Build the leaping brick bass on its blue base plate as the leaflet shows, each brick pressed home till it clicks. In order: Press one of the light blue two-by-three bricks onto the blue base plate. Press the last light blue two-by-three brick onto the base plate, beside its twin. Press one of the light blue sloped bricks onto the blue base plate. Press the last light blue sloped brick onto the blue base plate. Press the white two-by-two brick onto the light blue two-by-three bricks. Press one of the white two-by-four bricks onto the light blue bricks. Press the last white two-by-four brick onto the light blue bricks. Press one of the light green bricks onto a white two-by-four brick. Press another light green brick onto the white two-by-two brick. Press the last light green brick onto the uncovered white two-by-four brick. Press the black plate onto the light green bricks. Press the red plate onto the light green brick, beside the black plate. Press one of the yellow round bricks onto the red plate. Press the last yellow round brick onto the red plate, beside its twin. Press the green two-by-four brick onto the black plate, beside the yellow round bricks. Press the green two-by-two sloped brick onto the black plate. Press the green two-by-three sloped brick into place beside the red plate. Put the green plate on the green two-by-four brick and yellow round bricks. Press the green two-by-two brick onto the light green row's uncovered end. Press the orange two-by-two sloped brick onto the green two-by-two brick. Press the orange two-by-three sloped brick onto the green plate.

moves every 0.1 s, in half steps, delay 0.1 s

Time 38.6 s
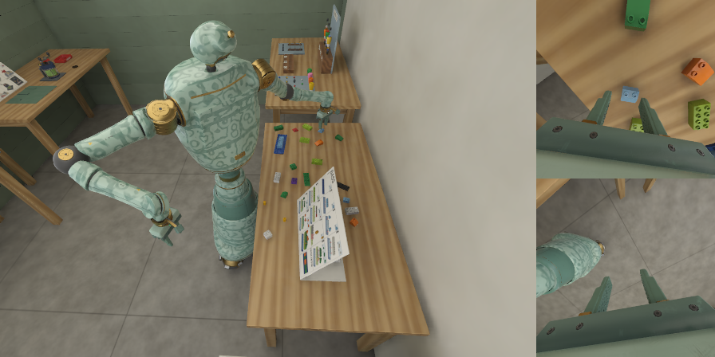C548 R399720371500600500466500406050e337634393 L579764600500600500427500431049e515684578

L485526495499490501500
L496532498500496500500
L500528500
L501518501500500500460
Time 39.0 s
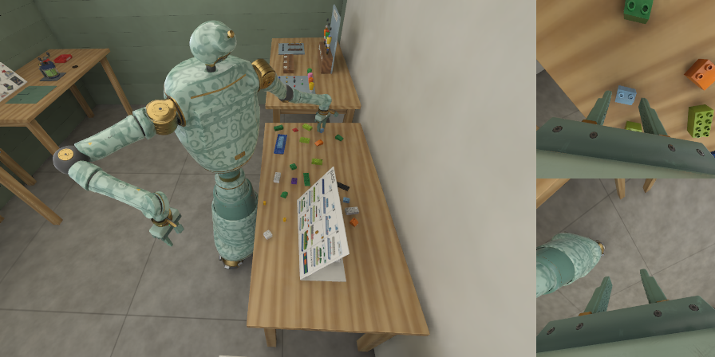C548 R399720371500600500466500406050e337634393 L576770599500600500432500427049e514686576

L500510500500500500460
L500502500500500500460
L499500499500500500490
L500498500500500500490
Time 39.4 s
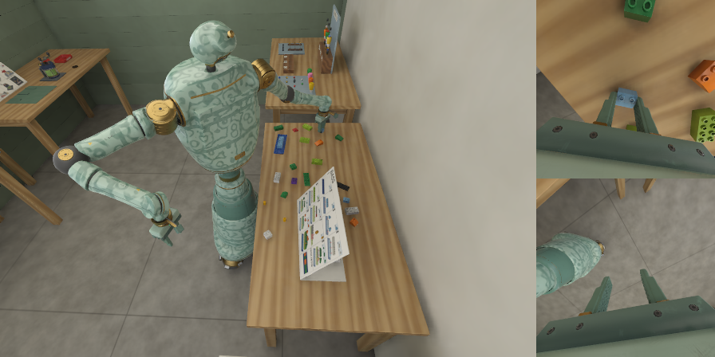C548 R399720371500600500466500406050e337634393 L576771599500600500431499427031e516686575

L500482500500500500490
L497462500500502500500
L482436498500510500500
L461418495500520500500
